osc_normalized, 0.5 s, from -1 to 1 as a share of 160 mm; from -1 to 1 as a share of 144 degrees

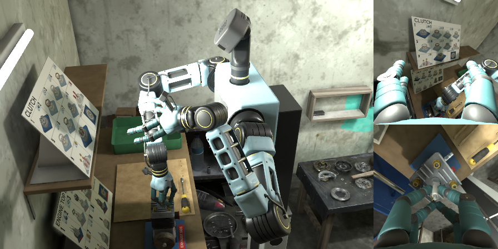R 342 66 234, -7 7 -100, -72 -69 0, 5, tips 19 -12 131, 19 10 131, -19 6 130, -19 -5 130. L 384 204 695, 74 -59 -32, -54 -81 24, 112, tips 19 66 131, 19 -66 131, -19 -66 131, -19 66 131. Base. Camera 399 1167 1305, -11 -83 -55, -99 16 -3

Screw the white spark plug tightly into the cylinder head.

[0.118, 0.000, -0.001, -0.002, 0.002, -0.446, 1.00, 0.000, 0.000, 0.000, 0.000, 0.000, 0.000, 0.000, 0.000, 0.000, 0.000, 0.000, 0.000, 0.000, 0.000, 0.000, 0.000, 0.000, 0.000, -1.00, 0.000, 0.000, 0.000, 0.000, 0.000, 0.000, 0.000, 0.000, 0.000, 0.000, 0.000, 0.000, 0.000, 0.000, 0.000]
